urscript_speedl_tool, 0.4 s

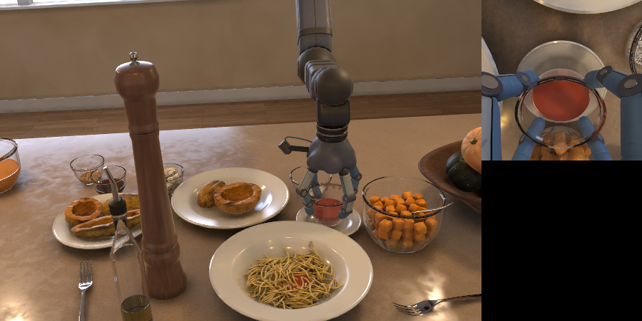R 155 590 953, 0 100 1, 90 0 44, 73, tips 0 -47 147, 46 0 146, 0 42 146, -43 0 146. Base. Camera 650, -2 45 89, 100 5 0

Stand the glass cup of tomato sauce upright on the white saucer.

speedl(in_tool([0.000, -0.001, 0.021, 0.00, 0.00, 0.00]), a=5)
rq_move(156)
set_thumb([0.000, 0.000, 0.000])
set_index([0.000, 0.000, 0.000])
set_middle([0.000, 0.000, 0.000])
set_ring([0.000, 0.000, 0.000])
set_base([0.000, 0.000, 0.000])
